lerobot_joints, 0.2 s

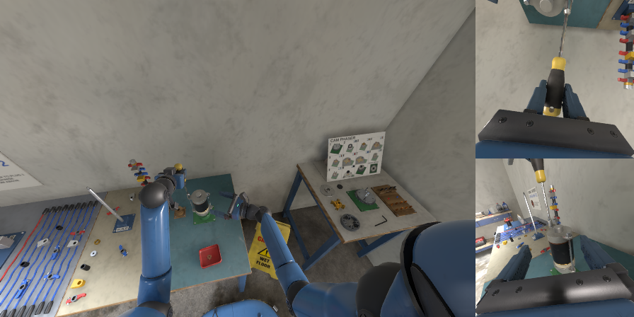R joints -4 2 81 89 -56 85, 553 2 218, 49 87 -9, 87 -50 0, 94. L joints -7 9 125 3 -77 -2, 613 139 396, 83 -15 -54, 17 98 -1, 32. Torso joints 789. Base. Camera 112 -15 938, 70 -13 -70, -19 -98 0
{"right_j1.pos": -3.9, "right_j2.pos": 2.3, "right_j3.pos": 80.8, "right_j4.pos": 88.7, "right_j5.pos": -56.1, "right_j6.pos": 84.9, "right_grip.pos": 100, "left_j1.pos": -7.1, "left_j2.pos": 9.4, "left_j3.pos": 124.8, "left_j4.pos": 2.7, "left_j5.pos": -76.6, "left_j6.pos": -1.9, "left_grip.pos": 34, "t1.pos": 789.4, "forward.pos": 0.0, "left.pos": 0.0, "turn_left.pos": 0.0}

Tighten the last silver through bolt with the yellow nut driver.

{"right_j1.pos": -3.9, "right_j2.pos": 2.3, "right_j3.pos": 80.8, "right_j4.pos": 88.7, "right_j5.pos": -56.1, "right_j6.pos": 84.9, "right_grip.pos": 100, "left_j1.pos": -6.5, "left_j2.pos": 9.5, "left_j3.pos": 124.9, "left_j4.pos": 4.2, "left_j5.pos": -76.8, "left_j6.pos": -3.1, "left_grip.pos": 0, "t1.pos": 789.6, "forward.pos": 0.0, "left.pos": 0.0, "turn_left.pos": 0.0}
